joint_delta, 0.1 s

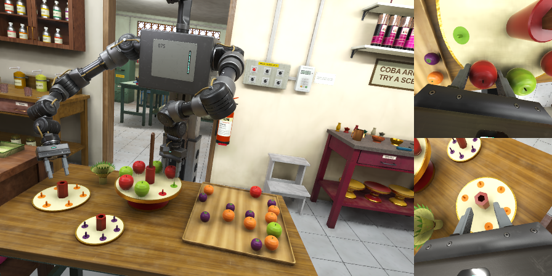R joints 26 49 -50 84 -43 -3 -144, 501 -298 90, 32 56 -77, 86 -50 0, 46. L joints 69 9 -120 116 -68 -33 5, 297 101 108, 0 0 -100, -20 -98 0, 54. Torso joints 876. Base. Camera 1208 440 578, -94 -20 -29, -25 96 13

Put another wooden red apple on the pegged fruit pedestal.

L500500500499500502500512 B500500500
